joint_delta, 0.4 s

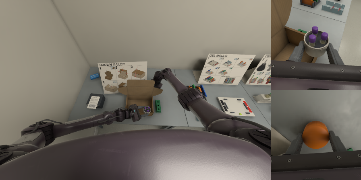R joints 45 14 -32 30 -56 -52 -77, 581 -227 29, 0 0 -100, -61 -79 0, 60. L joints 28 37 -86 98 -4 0 -148, 344 -103 127, 22 -88 -42, -97 -24 0, 52. Torso joints 875. Base. Camera 125 -6 791, 53 -4 -85, -8 -100 0

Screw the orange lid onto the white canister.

R492539527626338454574490 L500500500501500500500491 B500500500
